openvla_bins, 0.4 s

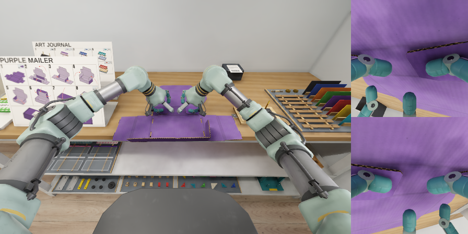R 42 -43 701, -43 44 79, -87 -42 -24, 47, tips 0 -32 134, 27 16 132, -27 15 132. L -39 -45 704, 44 44 78, -87 42 26, 46, tips 0 30 134, 27 -16 133, -27 -16 133. Base. Head 0 43. Camera 473, 0 -73 -68

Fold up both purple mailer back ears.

128 129 127 129 127 128 86 128 128 128 128 128 128 128 128 128 127 128 128 128 128 128 88 128 129 128 128 128 128 128 128 128 128 128 128 128 128
